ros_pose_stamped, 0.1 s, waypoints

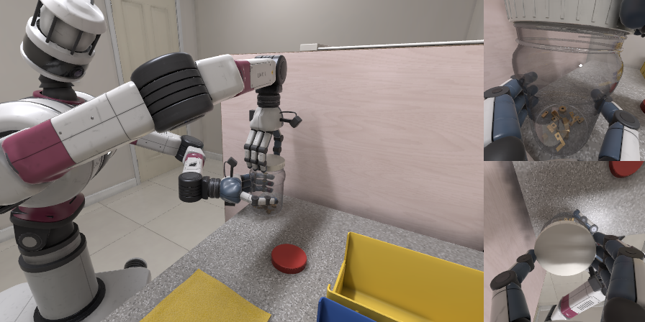R 660 -61 159, 0 0 -100, -74 -67 0, 91, tips 0 -53 146, 23 52 147, 0 56 147, -23 50 147. L 670 -66 57, 98 -19 -7, -19 -98 0, 85, tips 0 52 145, 23 -50 146, 0 -50 146, -23 -51 146. Camera 470 -699 404, 17 92 -35, 98 -19 -1
right_pose: {position: {x: 0.6603, y: -0.0606, z: 0.1588}, orientation: {x: -0.913, y: 0.408, z: -0.002, w: 0.002}}
right_gripper: {position: 0.0909}
right_thumb: {thumb_x: 0.0000, thumb_y: -0.0530, thumb_z: 0.1458}
right_index: {index_x: 0.0230, index_y: 0.0522, index_z: 0.1475}
right_middle: {middle_x: 0.0000, middle_y: 0.0557, middle_z: 0.1468}
right_ring: {ring_x: -0.0230, ring_y: 0.0496, ring_z: 0.1474}
left_pose: {position: {x: 0.6703, y: -0.0658, z: 0.0572}, orientation: {x: 0.728, y: -0.071, z: 0.679, w: 0.065}}
left_gripper: {position: 0.0850}
left_thumb: {thumb_x: 0.0000, thumb_y: 0.0523, thumb_z: 0.1448}
left_index: {index_x: 0.0230, index_y: -0.0498, index_z: 0.1464}
left_middle: {middle_x: 0.0000, middle_y: -0.0503, middle_z: 0.1464}
left_ring: {ring_x: -0.0230, ring_y: -0.0509, ring_z: 0.1463}

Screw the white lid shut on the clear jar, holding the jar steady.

right_pose: {position: {x: 0.6604, y: -0.0608, z: 0.1575}, orientation: {x: -0.757, y: 0.653, z: -0.002, w: 0.001}}
right_gripper: {position: 0.0760}
right_thumb: {thumb_x: 0.0000, thumb_y: -0.0258, thumb_z: 0.1435}
right_index: {index_x: 0.0230, index_y: 0.0390, index_z: 0.1476}
right_middle: {middle_x: 0.0000, middle_y: 0.0337, middle_z: 0.1469}
right_ring: {ring_x: -0.0230, ring_y: 0.0392, ring_z: 0.1474}
left_pose: {position: {x: 0.6695, y: -0.0655, z: 0.0567}, orientation: {x: 0.730, y: -0.067, z: 0.678, w: 0.064}}
left_gripper: {position: 0.0706}
left_thumb: {thumb_x: 0.0000, thumb_y: 0.0224, thumb_z: 0.1416}
left_index: {index_x: 0.0230, index_y: -0.0323, index_z: 0.1456}
left_middle: {middle_x: 0.0000, middle_y: -0.0324, middle_z: 0.1456}
left_ring: {ring_x: -0.0230, ring_y: -0.0323, ring_z: 0.1455}
